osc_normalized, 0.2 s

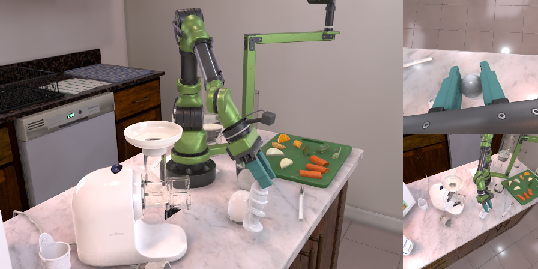R 417 73 1234, 33 44 -83, 81 -59 1, 30. Camera 1211 -335 1674, -90 28 -35, 30 95 -1

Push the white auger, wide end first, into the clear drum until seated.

[-0.010, -0.001, 0.036, -0.188, 0.095, 0.077, 0.99]
